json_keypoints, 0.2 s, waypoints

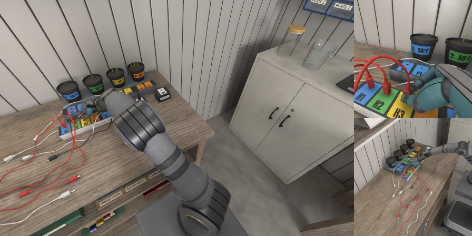R 615 235 49, 1 66 -75, 100 0 1, 0, tips 17 33 103, 13 50 105, 5 38 53. Base. Head -30 49. Camera 6 118 572, 57 -33 -75, -51 -86 0
{"arm": {"points": [614.1, 155.9, 139.3, 604.9, 235.4, 49.4, 624.9, 235.5, 49.6], "thumb": [17.1, 33.1, 103.3], "index": [13.1, 50.4, 105.0], "middle": [5.4, 38.1, 52.7]}, "base": [0.0, 0.0, 0.000], "head": [-0.532, 0.849]}

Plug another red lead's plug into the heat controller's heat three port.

{"arm": {"points": [614.7, 159.7, 135.8, 604.2, 238.6, 45.5, 624.2, 238.7, 45.4], "thumb": [17.6, 63.8, 84.9], "index": [20.1, 18.1, 85.8], "middle": [5.3, 37.6, 53.3]}, "base": [0.0, -0.1, 0.000]}
